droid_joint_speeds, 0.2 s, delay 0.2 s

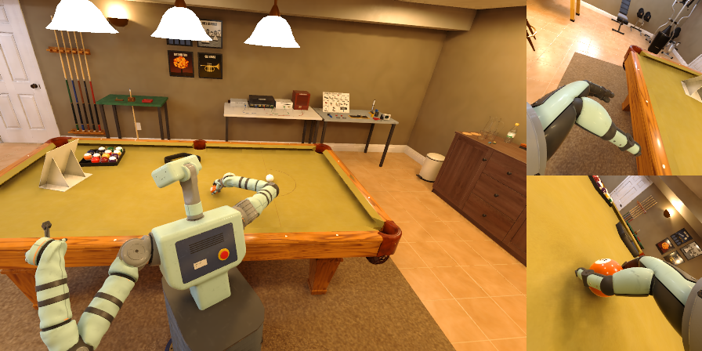R joints 58 78 -44 97 59 -48 52, 667 -368 21, 28 -8 -96, 95 14 27, 30, tips 66 22 90, 18 73 106, 4 56 105. L joints -39 43 112 141 135 -104 139, 244 472 272, 80 -38 -47, -22 -91 35, 81, tips 13 10 103, 18 -89 104, 3 -89 105. Torso joints 110. Base. Camera -699 294 973, 70 -53 -48, -57 -82 7

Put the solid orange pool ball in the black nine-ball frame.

[0.00, 0.02, 0.00, -0.01, 0.02, 0.02, -0.03, 0.63, 0.000, 0.000, 0.000, 0.000, 0.000, 0.000, 0.000, 0.000, 0.000, 0.00, 0.00, 0.00, 0.00, 0.00, 0.00, 0.00, 0.00, 0.000, 0.000, 0.000, 0.000, 0.000, 0.000, 0.000, 0.000, 0.000, 0.000, 0.000, 0.000, 0.00]
